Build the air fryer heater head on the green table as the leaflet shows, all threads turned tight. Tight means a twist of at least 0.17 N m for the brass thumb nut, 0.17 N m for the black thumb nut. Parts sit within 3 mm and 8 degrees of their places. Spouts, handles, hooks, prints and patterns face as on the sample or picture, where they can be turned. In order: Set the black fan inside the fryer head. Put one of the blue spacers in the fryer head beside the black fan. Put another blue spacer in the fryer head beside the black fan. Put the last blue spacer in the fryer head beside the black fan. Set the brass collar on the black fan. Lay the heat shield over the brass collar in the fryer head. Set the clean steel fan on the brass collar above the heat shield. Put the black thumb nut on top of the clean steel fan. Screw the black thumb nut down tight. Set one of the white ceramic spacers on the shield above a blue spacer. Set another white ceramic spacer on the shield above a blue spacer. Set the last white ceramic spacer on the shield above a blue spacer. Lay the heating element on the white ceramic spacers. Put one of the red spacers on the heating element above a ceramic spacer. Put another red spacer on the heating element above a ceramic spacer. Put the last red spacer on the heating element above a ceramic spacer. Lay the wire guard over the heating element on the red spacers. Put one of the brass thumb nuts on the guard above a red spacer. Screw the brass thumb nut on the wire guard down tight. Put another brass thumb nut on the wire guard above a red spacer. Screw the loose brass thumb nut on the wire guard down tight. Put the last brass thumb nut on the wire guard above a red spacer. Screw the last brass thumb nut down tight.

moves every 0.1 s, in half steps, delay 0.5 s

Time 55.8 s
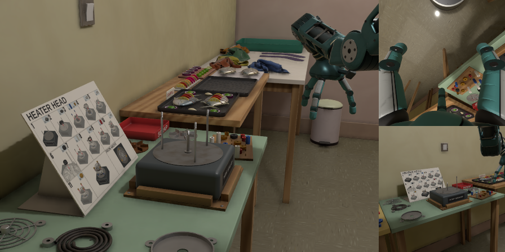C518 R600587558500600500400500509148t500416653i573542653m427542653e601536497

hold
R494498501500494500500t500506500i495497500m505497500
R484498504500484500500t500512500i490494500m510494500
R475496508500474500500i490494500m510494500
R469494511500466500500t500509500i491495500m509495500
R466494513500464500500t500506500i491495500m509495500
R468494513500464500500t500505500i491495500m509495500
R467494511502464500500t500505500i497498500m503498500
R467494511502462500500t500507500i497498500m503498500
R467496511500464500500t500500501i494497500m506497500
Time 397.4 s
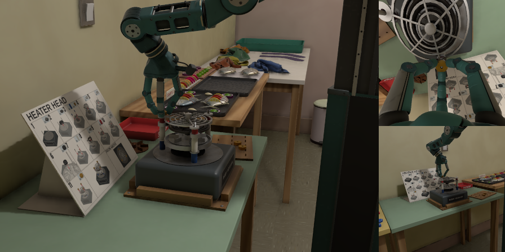C518 R483583534500600500413500451021t500481652i516509652m484509653e530507515

R502498500500486500500t500498500i501501500m499501500
R502500500500470500500t500498500i502501500m499501500
R502502500500436500500t500498500i502501500m498501500
R500500500500404500500t500496500i504503500m496502500
R502500498500390500500
R502500498500386500500
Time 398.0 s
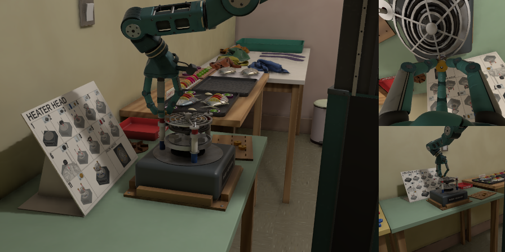C518 R483583534500600500415500448023t500480652i517510653m482510653e531508515

R502500500500384500500
R502498502500384502500
R502500502500384502500
R500500502500386500500m500500499
R500500500500386500500
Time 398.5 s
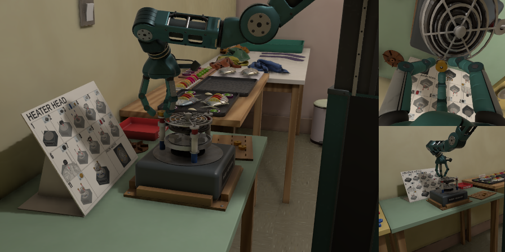C518 R483583533501600499471499404032t500475652i521512653m479512653e541523511

R500498500500392502500
R500500502500432502500
R500500502500474502500
hold
R500500500
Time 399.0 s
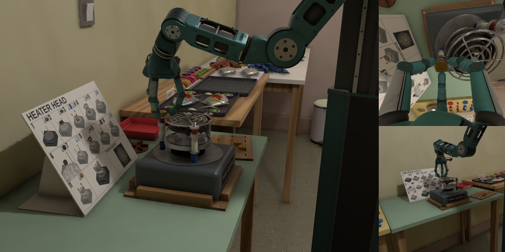C518 R483583533501600500569499427033t500475652i522512653m478513653e558537511

Rt500503500i497498500m502499500
R500500500500502500500t500505500i495497500m504498500
R502500500500504498500t500505500
R502500500500506498500t500505500i495497500m504498500
R500500500500506500500t500500499i495497500m504498500
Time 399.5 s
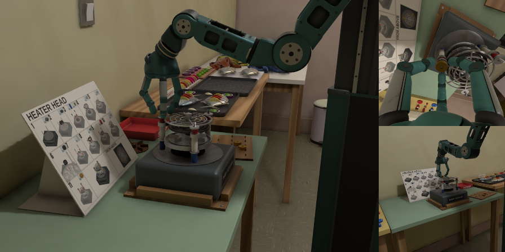C518 R483583534500600500592500461033t500475652i522512653m478513652e562539513

R500500500500508500500i495497500
R502500500500516500500t500502500i498499499m501500500
R500500498500546500500t500514495i484491490m514492492
R500502498500578500500t500526487i470483477m529483479
R500500498500594500500t500532479i463478466m537478468
